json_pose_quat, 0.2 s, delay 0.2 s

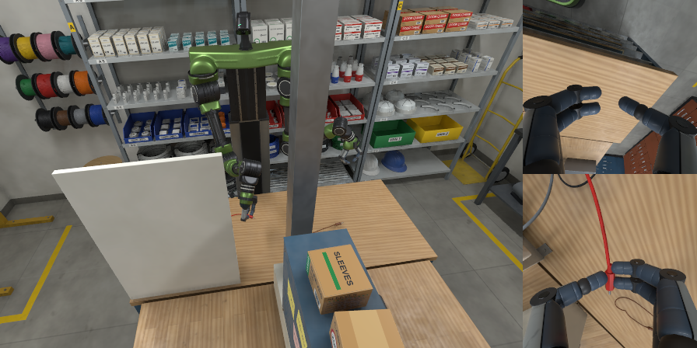R 618 -80 155, 2 -1 -100, -91 41 -3, 5, tips 0 -11 127, 12 10 130, -12 11 130. L 304 522 152, 22 4 -97, -17 98 0, 22, tips 0 20 130, 12 -19 131, -12 -19 130. Base. Camera 1507 -108 1113, -78 8 -63, 13 99 -3
{"right": {"position": [0.618, -0.080, 0.155], "rotation": [0.006, -0.542, 0.840, -0.011], "gripper": 0.005, "thumb": [0.000, -0.011, 0.127], "index": [0.012, 0.010, 0.130], "middle": [-0.012, 0.011, 0.130]}, "left": {"position": [0.304, 0.522, 0.152], "rotation": [0.112, -0.087, 0.990, 0.010], "gripper": 0.022, "thumb": [0.000, 0.020, 0.130], "index": [0.012, -0.019, 0.131], "middle": [-0.012, -0.019, 0.130]}, "base": [0.000, 0.000, 0.000]}

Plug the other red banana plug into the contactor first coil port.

{"right": {"position": [0.631, -0.203, 0.189], "rotation": [0.009, -0.330, 0.942, -0.066], "gripper": 0.000, "thumb": [0.000, -0.003, 0.122], "index": [0.012, 0.004, 0.126], "middle": [-0.012, 0.003, 0.126]}, "left": {"position": [0.304, 0.522, 0.151], "index": [0.012, -0.020, 0.130], "middle": [-0.012, -0.020, 0.130]}}
